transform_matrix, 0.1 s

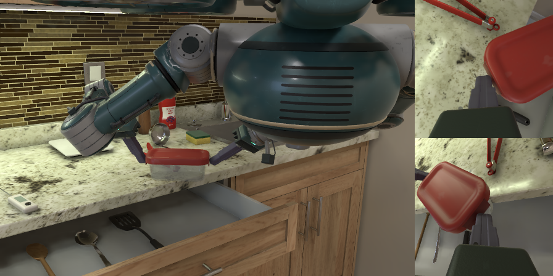R 326 197 987, 23 76 -60, 63 -59 -51, 0. L 299 394 991, 47 -27 -84, -24 -95 17, 0. Camera -714 71 1328, 96 14 -26, 14 -99 1
right matrix: 0.746 0.626 0.227 0.326 0.262 -0.589 0.764 0.197 0.613 -0.510 -0.604 0.987; gripper: 0.000
left matrix: 0.850 -0.243 0.468 0.299 -0.123 -0.955 -0.271 0.394 0.512 0.172 -0.841 0.991; gripper: 0.000

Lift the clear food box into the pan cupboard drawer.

right matrix: 0.725 0.656 0.213 0.313 0.354 -0.619 0.701 0.168 0.591 -0.432 -0.681 0.979
left matrix: 0.852 -0.194 0.486 0.272 -0.046 -0.953 -0.298 0.353 0.521 0.231 -0.821 0.980; gripper: 0.001
